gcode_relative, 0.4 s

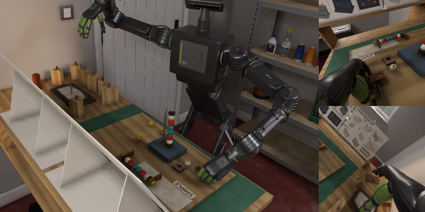R 417 -364 402, 0 0 -100, 100 0 0, 96, tips 15 -12 123, 21 106 124, 4 106 125, -13 107 122, -28 104 102. L 531 353 14, -8 -43 -90, -98 20 -1, 9, tips 17 -29 106, 18 -63 107, 6 -44 71, -10 -40 64, -21 -39 58. Base. Camera 1345 712 817, -70 -51 -50, -61 79 5

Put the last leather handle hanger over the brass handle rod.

T2 G91 G1 X-1.4 Y-9.2 Z23.1 A0.0 B0.0 C0.0 S0.0
T2 M100 (thumb) 1.0 -2.6 0.0
T2 M100 (index) 0.3 2.1 0.1
T2 M100 (middle) 0.1 -0.1 -4.7
T2 M100 (ring) 0.1 0.1 -4.1
T2 M100 (little) 0.3 -0.7 -2.7
